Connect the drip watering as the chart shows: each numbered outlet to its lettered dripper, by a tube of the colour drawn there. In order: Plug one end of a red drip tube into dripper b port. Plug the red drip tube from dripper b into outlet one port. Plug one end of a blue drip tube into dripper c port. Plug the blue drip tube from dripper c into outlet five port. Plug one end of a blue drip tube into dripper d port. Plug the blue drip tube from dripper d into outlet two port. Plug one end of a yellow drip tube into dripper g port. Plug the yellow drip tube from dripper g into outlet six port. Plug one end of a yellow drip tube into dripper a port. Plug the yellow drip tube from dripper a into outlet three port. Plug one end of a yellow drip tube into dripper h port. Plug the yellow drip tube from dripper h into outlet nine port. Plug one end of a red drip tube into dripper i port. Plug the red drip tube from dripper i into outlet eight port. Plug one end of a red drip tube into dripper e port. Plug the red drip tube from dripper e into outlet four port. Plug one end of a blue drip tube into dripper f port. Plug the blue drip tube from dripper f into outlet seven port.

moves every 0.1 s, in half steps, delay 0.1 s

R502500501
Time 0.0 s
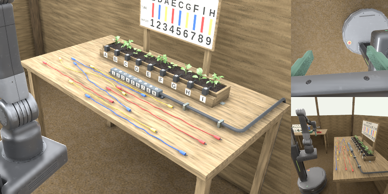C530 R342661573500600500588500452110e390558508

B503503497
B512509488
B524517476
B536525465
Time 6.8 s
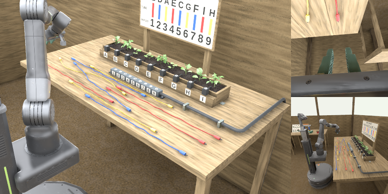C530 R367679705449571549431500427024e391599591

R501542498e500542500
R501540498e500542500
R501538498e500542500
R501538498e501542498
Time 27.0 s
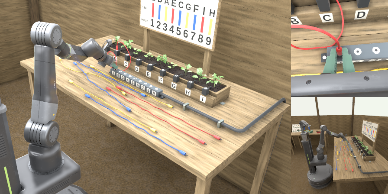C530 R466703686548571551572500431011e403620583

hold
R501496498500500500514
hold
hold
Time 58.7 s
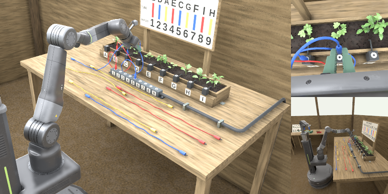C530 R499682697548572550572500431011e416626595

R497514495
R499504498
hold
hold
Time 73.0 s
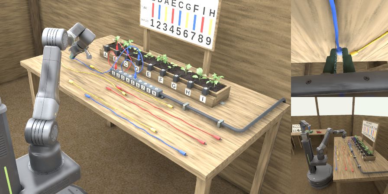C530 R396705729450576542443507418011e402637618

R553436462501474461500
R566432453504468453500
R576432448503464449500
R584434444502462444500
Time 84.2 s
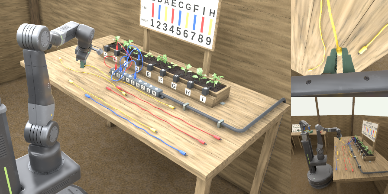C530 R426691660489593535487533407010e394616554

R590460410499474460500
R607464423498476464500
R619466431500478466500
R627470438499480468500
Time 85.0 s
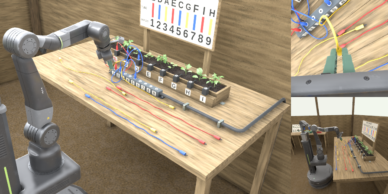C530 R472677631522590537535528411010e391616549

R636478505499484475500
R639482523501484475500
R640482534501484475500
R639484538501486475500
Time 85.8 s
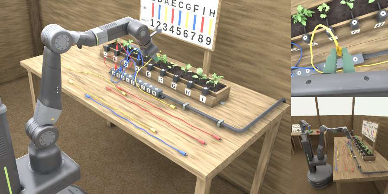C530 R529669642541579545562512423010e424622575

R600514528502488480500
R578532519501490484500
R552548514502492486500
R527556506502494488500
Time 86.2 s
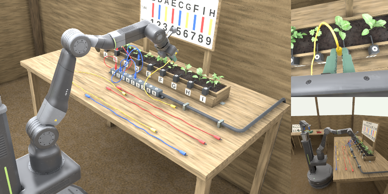C530 R548673648547573549570504428010e436628581

R509554498500496492500
R501544496
R497530497501498498500
R496516499
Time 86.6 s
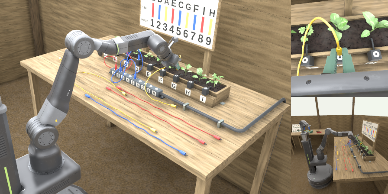C530 R551684648549571551572500430010e437629581

hold
hold
hold
hold
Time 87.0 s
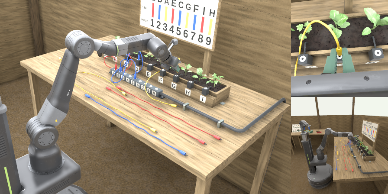C530 R550685647549570551572500431010e437629581

hold
R498498501
hold
hold
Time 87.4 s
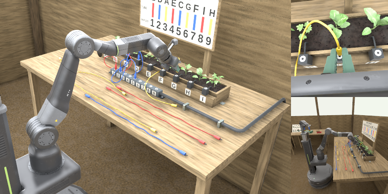C530 R550685648549571551572500431010e437629581

hold
hold
hold
hold
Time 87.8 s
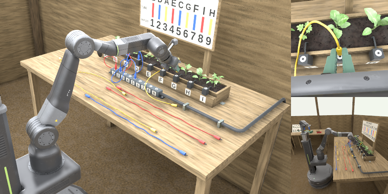C530 R550685648549570551572500431010e437629581

hold
hold
hold
hold
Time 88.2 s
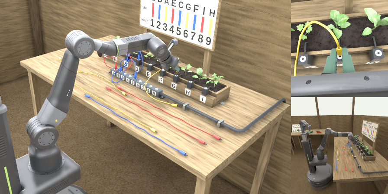C530 R550685648549570551572500431010e437629581

hold
hold
hold
hold
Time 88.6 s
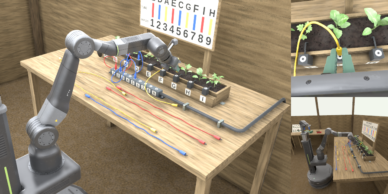C530 R550685648549570551572500431010e437629581

hold
hold
hold
hold
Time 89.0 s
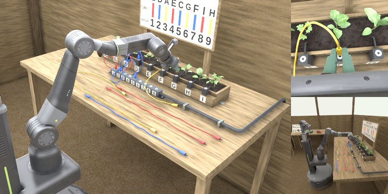C530 R550685648549570551572500431010e437629581

hold
hold
hold
hold
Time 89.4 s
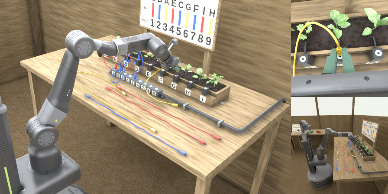C530 R550685648549570551572500431010e437629581

hold
hold
hold
hold
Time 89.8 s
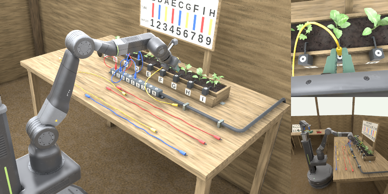C530 R550685648549570551572500431010e437629581

hold
hold
hold
hold
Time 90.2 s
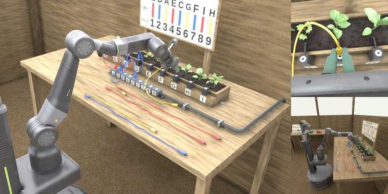C530 R550685648549570551572500431010e437629581

hold
hold
hold
hold
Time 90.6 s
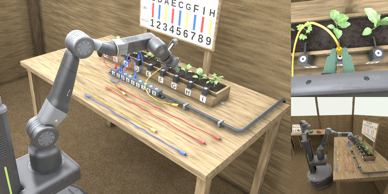C530 R550685648549570551572500431010e437629581

hold
hold
hold
hold
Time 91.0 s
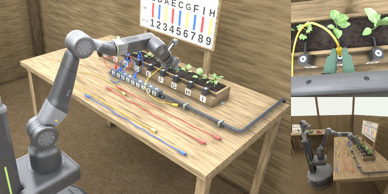C530 R550685648549570551572500431010e437629581

hold
hold
hold
hold
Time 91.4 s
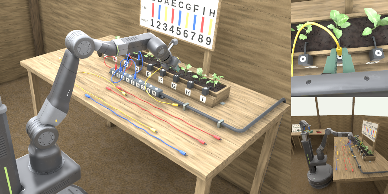C530 R550685648549570551572500431010e437629581

hold
R496504499
R496512501
R496514501
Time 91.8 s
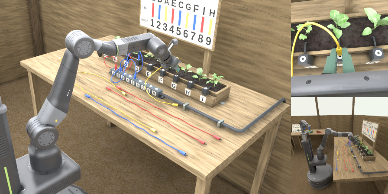C530 R550686648549570551572500431010e437629581

R498514499
R499514498
R498516499
R498518499
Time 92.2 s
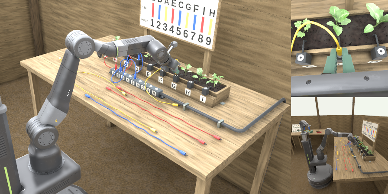C530 R550689648549570552572500431010e437629581

R498520499
R498524499
R498526499
hold
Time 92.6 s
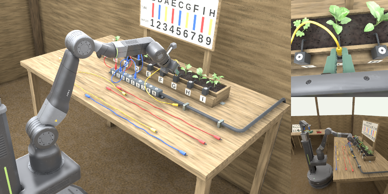C530 R550691648550569552572500431010e437629581

hold
R498508499
R498498499
R498496499
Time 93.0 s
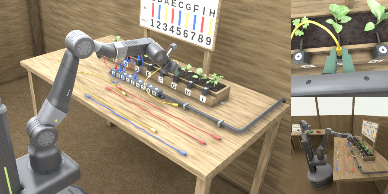C530 R550691648550569552572500431010e438629582

hold
hold
hold
hold
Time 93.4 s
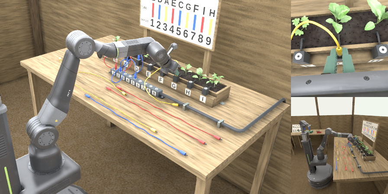C530 R550691648549571551572500431010e438629582

R498494499
hold
hold
hold
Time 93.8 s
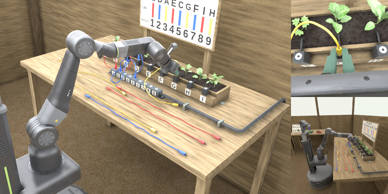C530 R550691648549571551572500431010e438629582

hold
hold
hold
hold
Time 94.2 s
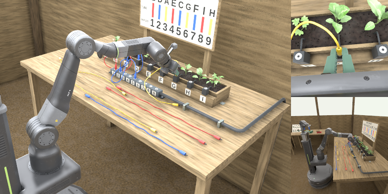C530 R550691648549571551572500431010e438629582

hold
hold
R498498499500500500500
hold
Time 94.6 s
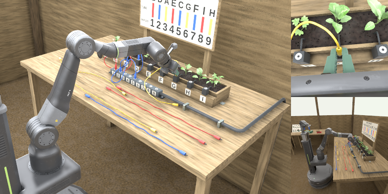C530 R550691648549571551572500431010e438629582

hold
hold
hold
hold
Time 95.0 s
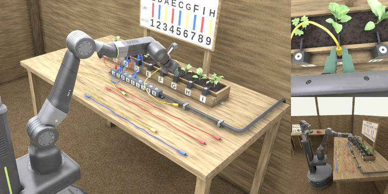C530 R550691648548571551572500431010e438629582

hold
hold
R498498499500500500514
hold
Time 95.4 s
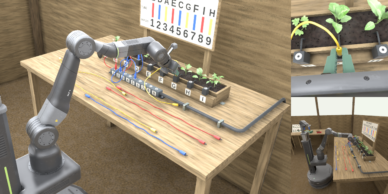C530 R550691648549571551572500431010e438629582

hold
hold
hold
R493492494
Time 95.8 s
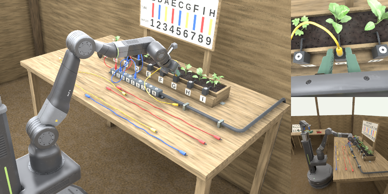C530 R550691648548571551572500431024e438629582

R489482488501500498500
R479468479499498498500
R471460472496496499500
R463452464490490497500
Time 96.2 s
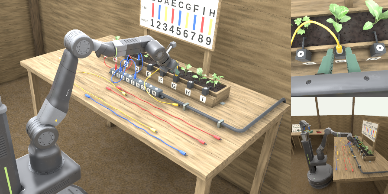C530 R546685644549571551573499432024e433626578

R460450459485484495500
R462456459475476494500
R467468463466468494500
R476484470459462492500
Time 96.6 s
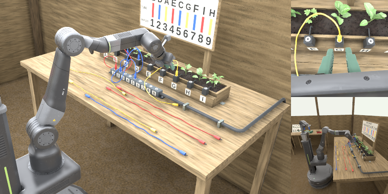C530 R539677637544576547581487443024e427623574

R482496476453456490500
R487506479451452489500
R491508481449452489500
R491508483449452489500
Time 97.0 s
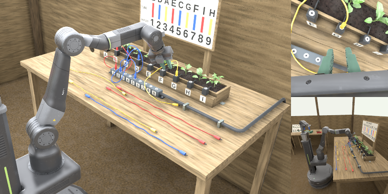C530 R536677631537587532593468480024e429624576

R493508483448452491500
R493508481448452491500
R494508479449452489500
R494508479449452489500
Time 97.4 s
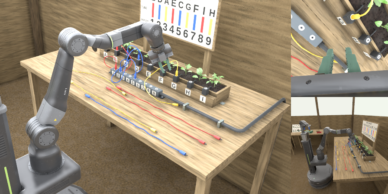C530 R535679628536592511588462528024e431626580

R496506480449450489500
R496506480449452489500
R494508477450452487500
R490514470452456488500
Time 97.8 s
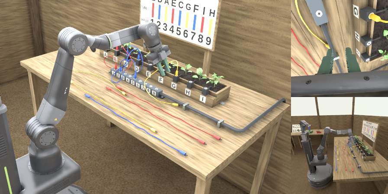C530 R534681623544589491568474569024e429626582

R486520462457460491500
R485522460464466493500
R484522462473474494500
R486520469483482495500
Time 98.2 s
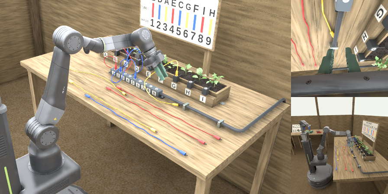C530 R532685616554582479544494590024e424623579

R489516476489490497500
R493508483494496498500
hold
hold
